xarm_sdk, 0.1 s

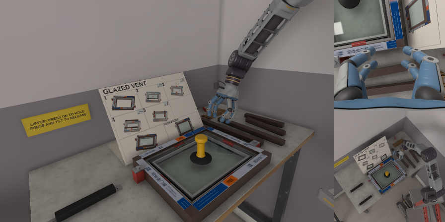R 782 262 92, -12 40 -91, 96 28 -1, 60, tips 19 -38 147, 18 38 146, -18 38 147, -18 -38 147. Base. Camera 107 625 429, 91 -18 -37, -22 -97 -6
arm.set_servo_cartesian([782.0, 262.2, 91.7, -179.5, -25.0, 105.8])
arm.set_gripper_position(406)
arm.move_thumb(18.8, -38.1, 146.8)
arm.move_index(18.4, 38.1, 146.4)
arm.move_middle(-18.4, 37.9, 146.5)
arm.move_ring(-18.4, -37.9, 146.6)
base.move(0.0, 0.0, 0.0)

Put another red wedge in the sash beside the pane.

arm.set_servo_cartesian([850.8, 253.6, 91.6, -179.7, -27.5, 102.5])
arm.set_gripper_position(407)
arm.move_thumb(18.8, -38.3, 146.8)
arm.move_middle(-18.4, 38.2, 146.6)
arm.move_ring(-18.4, -38.2, 146.6)
base.move(0.2, -0.1, 0.0)
